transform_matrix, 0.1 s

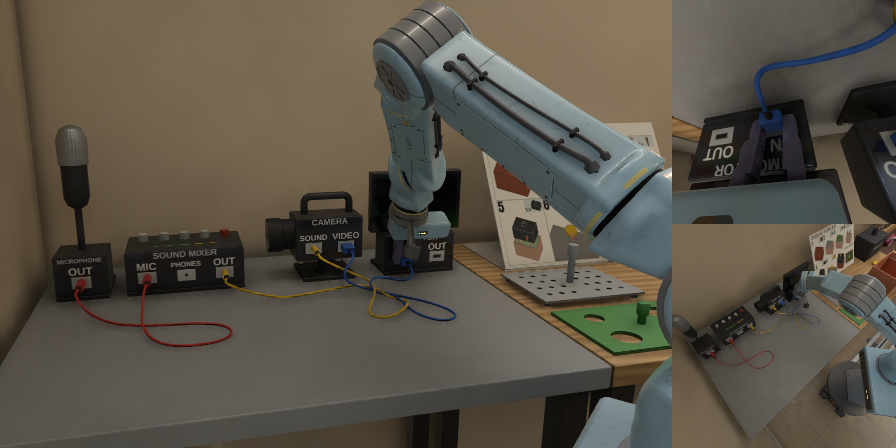R 594 -362 41, 29 -26 -92, 67 75 0, 20. Camera 62 598 372, 56 -79 -24, -82 -58 0
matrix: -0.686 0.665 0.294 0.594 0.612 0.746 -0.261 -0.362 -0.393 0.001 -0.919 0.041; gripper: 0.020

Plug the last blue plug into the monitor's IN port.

matrix: -0.686 0.666 0.293 0.594 0.613 0.746 -0.260 -0.360 -0.392 0.002 -0.920 0.043; gripper: 0.031
